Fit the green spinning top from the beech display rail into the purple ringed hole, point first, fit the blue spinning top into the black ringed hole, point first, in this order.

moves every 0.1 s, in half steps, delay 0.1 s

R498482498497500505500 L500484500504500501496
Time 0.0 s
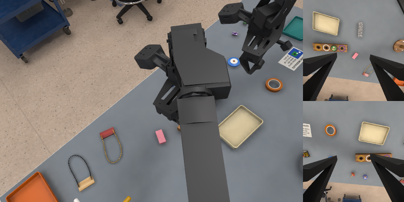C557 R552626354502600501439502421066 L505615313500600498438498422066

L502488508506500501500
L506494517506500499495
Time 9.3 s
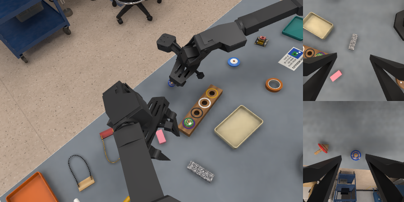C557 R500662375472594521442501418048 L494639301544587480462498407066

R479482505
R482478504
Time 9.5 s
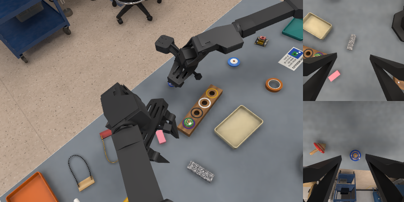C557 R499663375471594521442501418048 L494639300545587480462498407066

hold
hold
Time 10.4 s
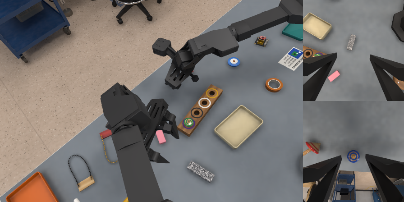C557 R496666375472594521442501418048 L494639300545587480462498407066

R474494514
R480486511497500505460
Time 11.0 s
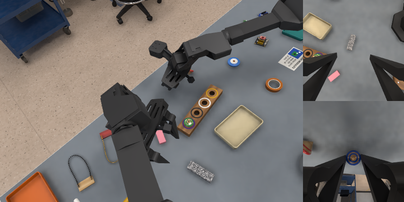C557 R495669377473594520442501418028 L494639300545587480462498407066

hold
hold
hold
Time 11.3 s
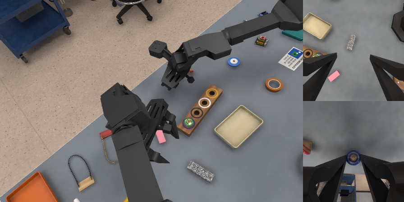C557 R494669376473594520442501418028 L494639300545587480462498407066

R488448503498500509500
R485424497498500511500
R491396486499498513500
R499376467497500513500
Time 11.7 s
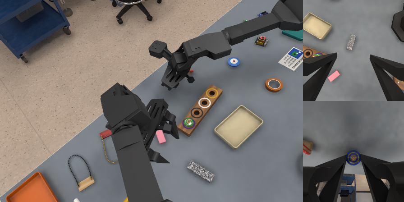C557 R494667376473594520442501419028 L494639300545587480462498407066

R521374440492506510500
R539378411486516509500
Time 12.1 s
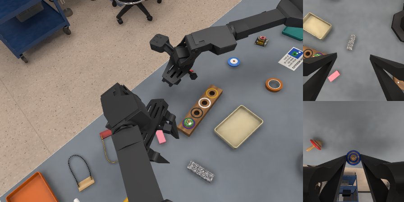C557 R499657370475595519437498423028 L494639300545587480462498407066

R540438423462560503500
R532452450457568500500
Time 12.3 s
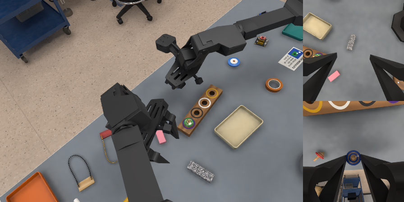C557 R503655361478597514427493433028 L494639300545587480462498407066

R525458464456570498500
R520458469455570500500
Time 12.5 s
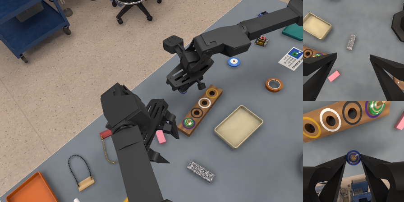C557 R506655357482598507415488449028 L494639300545587480462498407066

R514454472453570500500
R510452473453572502500
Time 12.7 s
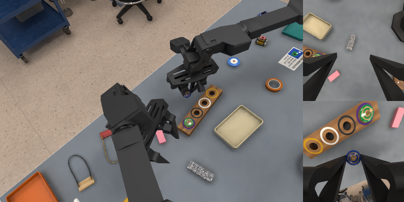C557 R508656354485599499406486469028 L494639300545587480462498407066

R509454475453572502500
R507456476453572500500
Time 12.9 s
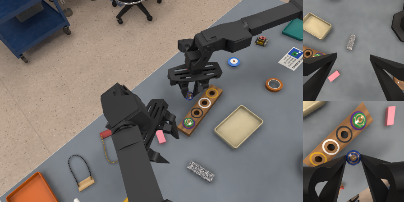C557 R509656352486599491402485491028 L494639300545587480462498407066

R505456478453572500500
R505458478453572500500
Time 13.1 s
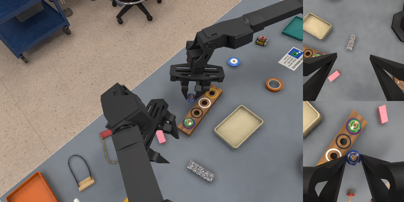C557 R511656350486597482402488512028 L494639300545587480462498407066

R507460476455570502500
R508462472458564503500 L498480500
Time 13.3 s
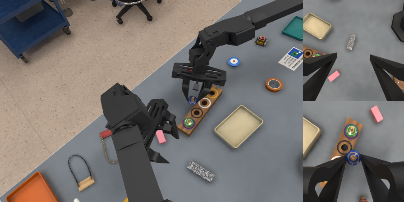C557 R512656348483595474406493533028 L494639300545587480462498407066

R511468467468546505500
R510474465479528507500
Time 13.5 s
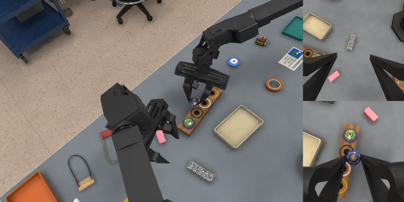C557 R513657346480592468413498550028 L494639300545587480462498407066

R509488469489512505500
R508496473495504503500
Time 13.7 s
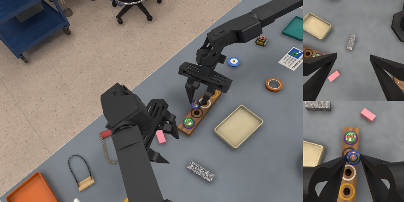C557 R514659344477591465417501556028 L494639300545587480462498407066

R504492483
R498490490
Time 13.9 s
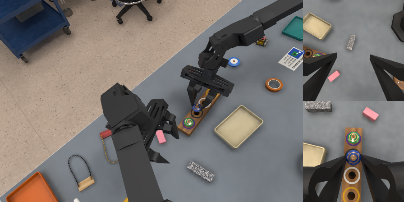C557 R515660342478591465418502557028 L494639300545587480462498407066

R497486495
hold
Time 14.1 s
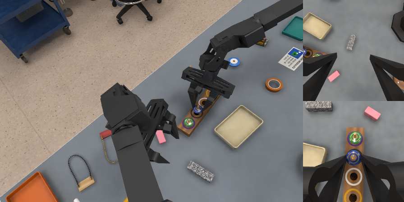C557 R515661342477591465418501557028 L494639300545587480462498407066

R497484495498500502500
hold
hold
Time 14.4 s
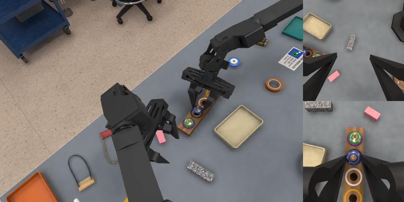C557 R515661342477591465418502557028 L494639300545587480462498407066

R489480498497500505500
R484480502
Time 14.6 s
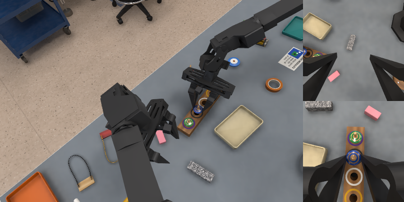C557 R515661342478591465418502557028 L494639300545587480462498407066

R482486502
R482490502
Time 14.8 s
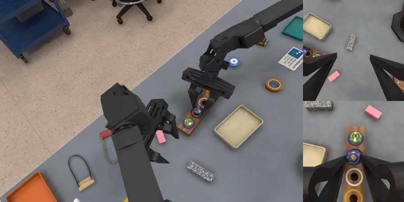C557 R515662342478591464418502557028 L494639300545587480462498407066

R482496504497502505500
R482498502495502505500
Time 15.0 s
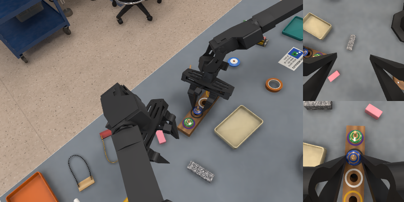C557 R515663342478591464418503557028 L494639300545587480462498407066

R484496502
R484490504
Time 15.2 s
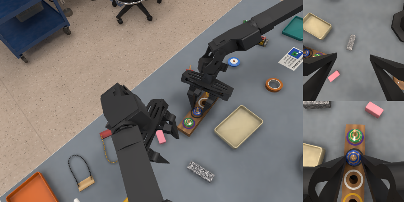C557 R514664342478591464418503557028 L494639300545587480462498407066

R486484503
R488478503
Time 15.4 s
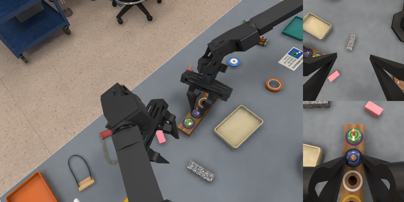C557 R514665342478590463418503557028 L494639300545587480462498407066

hold
hold
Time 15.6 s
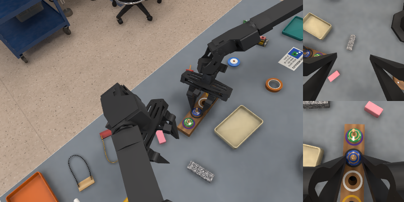C557 R514665342478590463418503557028 L494639300545587480462498407066

R491470496497500507500
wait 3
R491470496497500507520
hold
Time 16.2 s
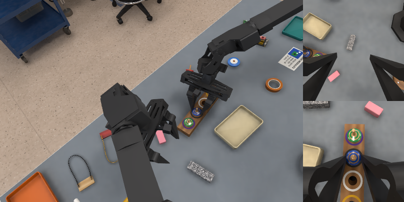C557 R514665342478590463418503557032 L494639300545587480462498407066

hold
hold
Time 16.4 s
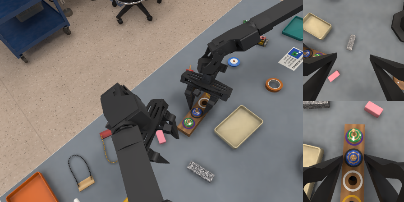C557 R514665342478590463418504557048 L494639300545587480462498407066

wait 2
R487448499498500509500
R484422502498502511500
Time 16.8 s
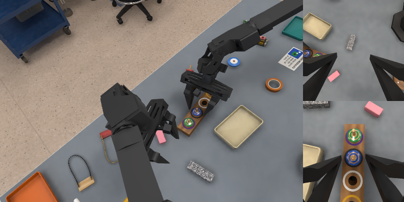C557 R514665342478590463418504557048 L494639300545587480462498407066

R484386504497502513500
R487350505497502515518
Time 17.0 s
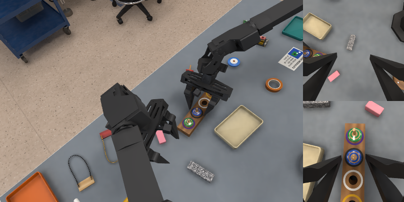C557 R515664342479591464418504557048 L494639300545587480462498407066

R498324511
R512322516497500513500
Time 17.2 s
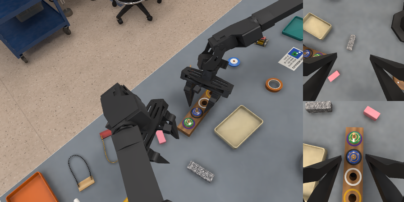C557 R515656343478591463418503557053 L494639300545587480462498407066

R514346517
R510378516
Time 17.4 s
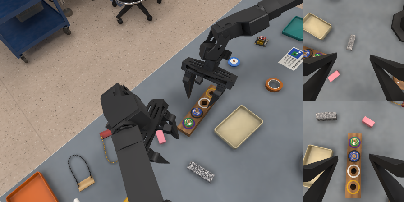C557 R516646343478590463418503557066 L494639300545587480462498407066

R503412512
hold
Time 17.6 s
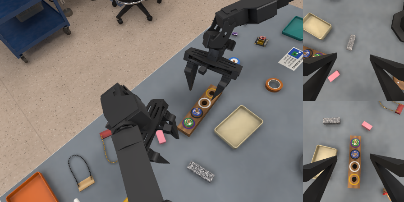C557 R518641344478590463417503556066 L494639300545587480462498407066

hold
hold
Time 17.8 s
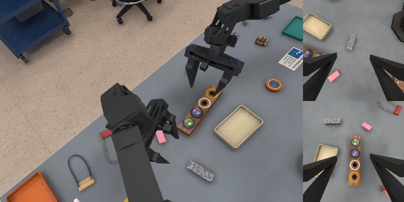C557 R518640345478590463417503556066 L494639300545587480462498407066

hold
hold
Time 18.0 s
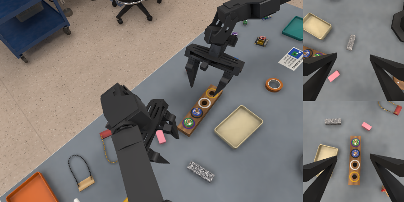C557 R518640345478590463417503556066 L494639300545587480462498407066

hold
hold
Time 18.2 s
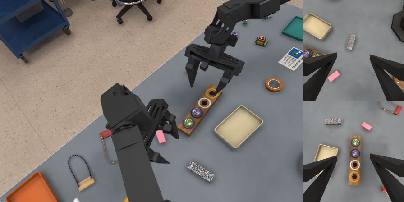C557 R518639345478590463417503556066 L494639300545587480462498407066

hold
hold
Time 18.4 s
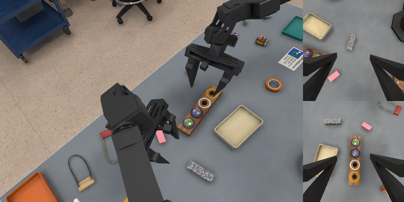C557 R518639345478590463417503556066 L494639300545587480462498407066

hold
hold
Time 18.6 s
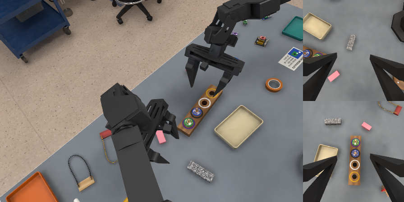C557 R518639345478590463417503556066 L494639300545587480462498407066

done
